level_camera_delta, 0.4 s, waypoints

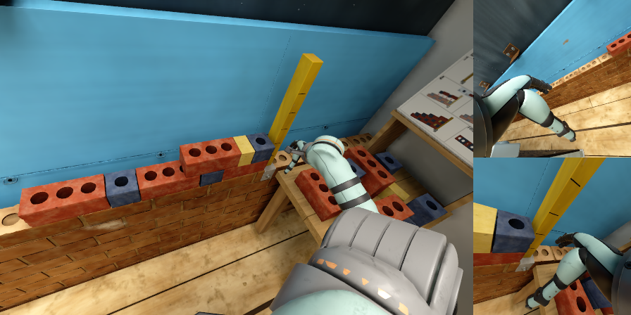R 288 504 485, -17 97 14, 33 -8 94, 81, tips 13 -21 98, 18 99 98, 4 100 99. L -447 123 -299, 0 100 0, 74 0 -67, 81, tips 13 10 103, 18 -89 104, 3 -90 105. Base. Head -49 38. Camera 1243, 15 73 66, 98 -20 0

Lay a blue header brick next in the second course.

R619508516494548485500t500500500m500500500 L500500500 B500500500
